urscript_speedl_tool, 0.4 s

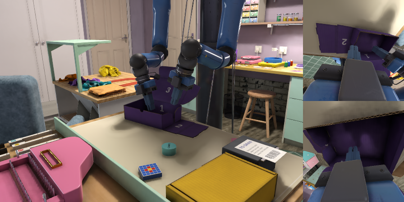R -13 358 1084, 24 95 -21, -75 32 58, 2. L 86 293 960, -26 95 17, -75 -31 59, 0. Base. Camera 423, -1 29 96, 100 3 0

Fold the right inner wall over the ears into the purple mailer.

speedl(in_tool([-0.002, 0.012, 0.088, 0.10, -0.04, 0.02]), a=5) # right
rq_move(254) # right
speedl(in_tool([-0.054, -0.224, -0.031, 0.54, -0.02, 0.02]), a=5) # left
rq_move(241) # left
set_base([0.000, 0.000, 0.000])
